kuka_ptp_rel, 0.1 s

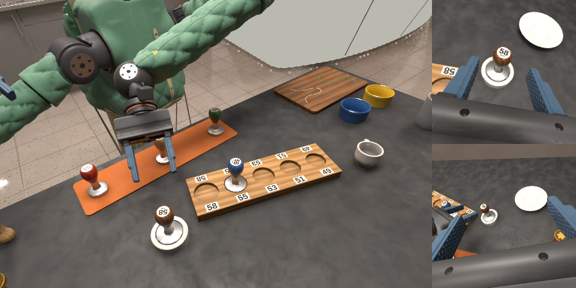R joints 2 70 50 133 -95 82 19, 525 -537 331, 87 21 -44, 23 -97 -1, 110. L joints 117 1 -104 109 51 -65 -82, 661 -343 146, 73 -39 -56, -48 -88 0, 64. Torso joints 489. Camera 1020 -499 528, -56 51 -65, 71 71 -5

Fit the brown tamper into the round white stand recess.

L: PTP_REL {A1 0.05, A2 0.03, A3 0.06, A4 0.04, A5 0.07, A6 -0.03, A7 -0.03}
